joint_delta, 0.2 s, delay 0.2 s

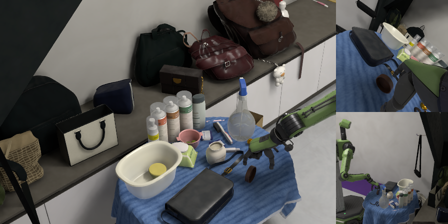R joints -33 36 117 -53 53, 312 -339 82, 0 -1 -100, 91 -42 1, 56, tips 15 -2 124, 15 95 125, 6 44 74, -10 40 66. Torso joints 558. Camera 804 958 1363, -10 -79 -60, -99 16 -5

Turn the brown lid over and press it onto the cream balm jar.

R483476479555451499t500500500i500500500m500500500r500500499
